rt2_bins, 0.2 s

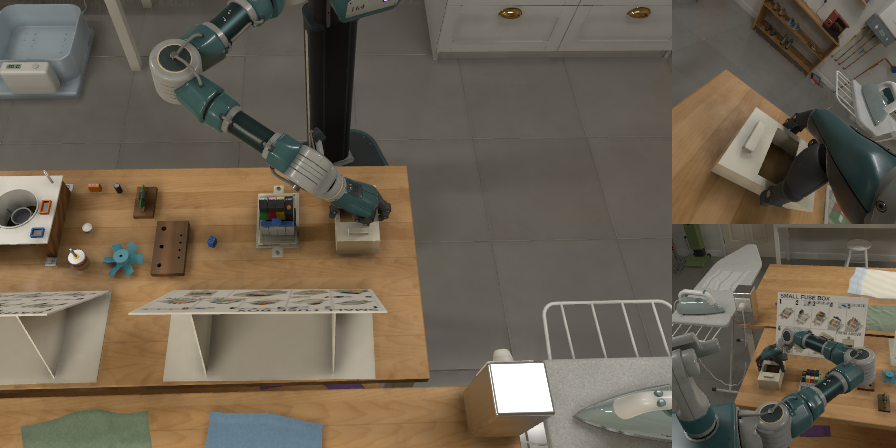R 521 -193 59, 0 0 -100, 35 94 0, 90, tips 15 -7 124, 24 99 126, 6 98 125, -10 40 66, -21 39 60. Base. Camera 1096 -512 1172, -44 21 -87, 38 92 2

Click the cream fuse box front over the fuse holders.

0 128 128 128 128 128 128 57 128 139 130 127 121 129 128 126 128 128 128 126 129 129 126 128 128 128
